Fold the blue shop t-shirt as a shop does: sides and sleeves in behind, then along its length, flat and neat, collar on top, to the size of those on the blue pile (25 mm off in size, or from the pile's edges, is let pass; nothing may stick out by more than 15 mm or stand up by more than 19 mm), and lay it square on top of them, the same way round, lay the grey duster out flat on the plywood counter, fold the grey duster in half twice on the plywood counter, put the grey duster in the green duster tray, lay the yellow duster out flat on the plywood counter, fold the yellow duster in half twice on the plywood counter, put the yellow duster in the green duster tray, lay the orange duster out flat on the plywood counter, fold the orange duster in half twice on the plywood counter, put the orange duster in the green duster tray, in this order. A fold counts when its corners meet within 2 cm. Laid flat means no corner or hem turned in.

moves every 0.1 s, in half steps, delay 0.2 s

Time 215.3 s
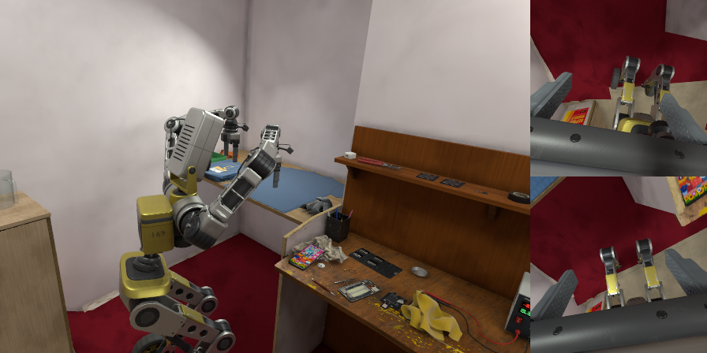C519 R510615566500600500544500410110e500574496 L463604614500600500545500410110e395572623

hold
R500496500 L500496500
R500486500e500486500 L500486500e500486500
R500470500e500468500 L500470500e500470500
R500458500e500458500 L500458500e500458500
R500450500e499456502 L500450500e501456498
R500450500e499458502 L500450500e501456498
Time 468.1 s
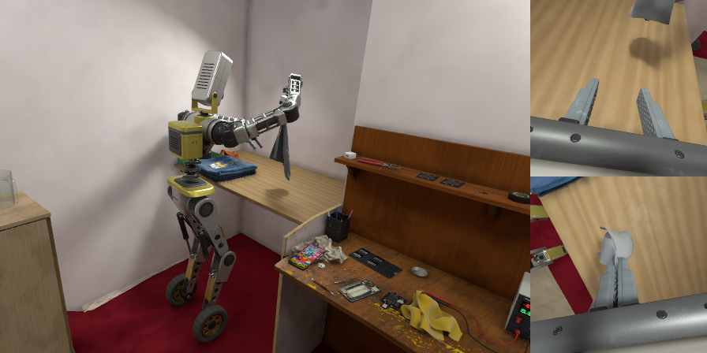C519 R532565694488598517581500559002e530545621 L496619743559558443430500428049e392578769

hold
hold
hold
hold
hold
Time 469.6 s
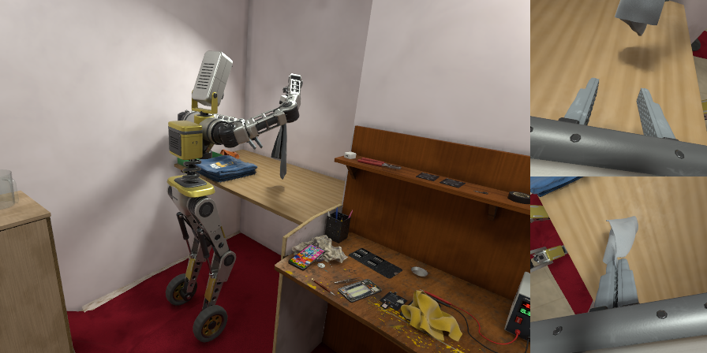C519 R532565694488598517581500559002e530545621 L496619743559558443430500428049e392578769

hold
hold
hold
hold
hold
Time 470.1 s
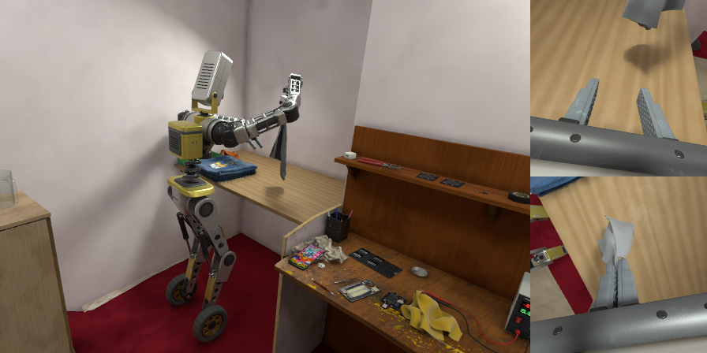C519 R532565694488598517581500559002e530545621 L496619743559558443430500428049e392578769

hold
hold
hold
hold
hold
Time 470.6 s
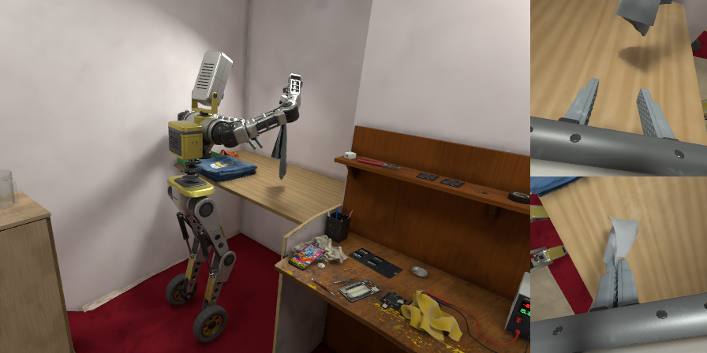C519 R532565694488598517581500559002e530545621 L496619743559558443430500428049e392578769

hold
hold
hold
hold
hold
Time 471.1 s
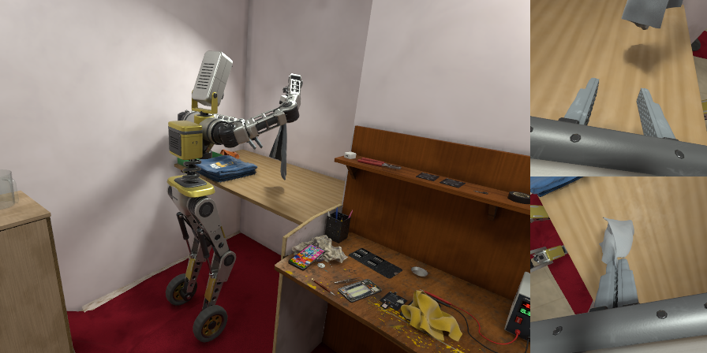C519 R532565694488598517581500559002e530545621 L496619743559558443430500428049e392578769

hold
hold
hold
hold
hold
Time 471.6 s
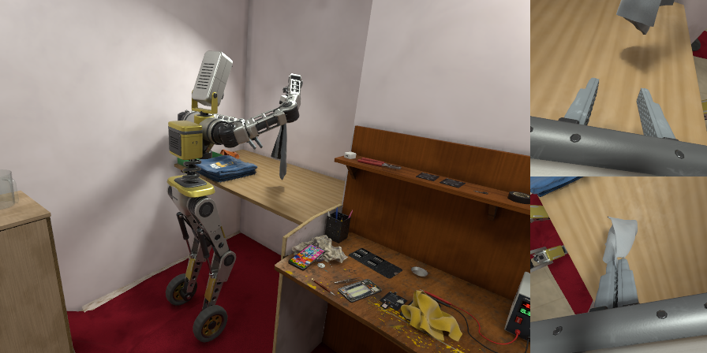C519 R532565694488598517581500559002e530545621 L496619743559558443430500428049e392578769

hold
hold
hold
hold
hold
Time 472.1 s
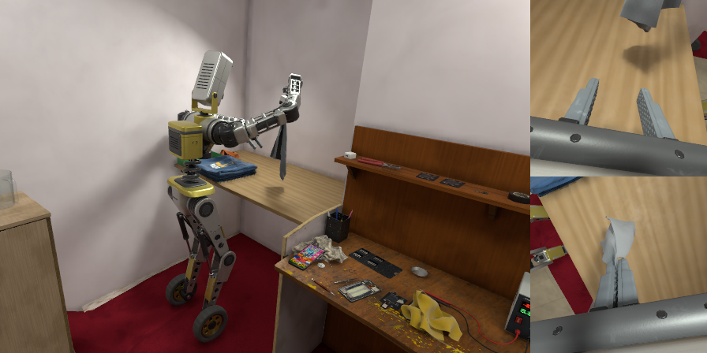C519 R532565694488598517581500559002e530545621 L496619743559558443430500428049e392578769

hold
hold
hold
hold
hold
